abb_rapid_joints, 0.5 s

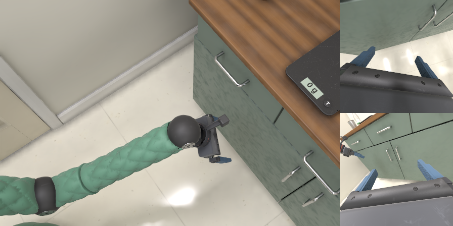R joints -17 29 21 113 90 -36 132, 648 -509 619, 91 39 -13, 38 -92 -12, 110. L joints 25 -10 -17 93 1 -84 171, 870 -55 599, 53 -23 -82, -46 -89 -5, 110. Torso joints 475. Camera 583 -272 1706, 18 33 -93, 81 -58 -5
T_ROB_R: MoveAbsJ [-16.9,28.9,21.2,112.9,89.7,-35.9,131.9], vmax, fine, tool0;
T_ROB_R: g_MoveTo 110.0;
T_ROB_L: MoveAbsJ [25.0,-9.9,-16.8,92.9,1.0,-84.2,170.8], vmax, fine, tool0;
T_ROB_L: g_MoveTo 110.0;
Set_torso [475.0];

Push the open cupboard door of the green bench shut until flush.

Stop;
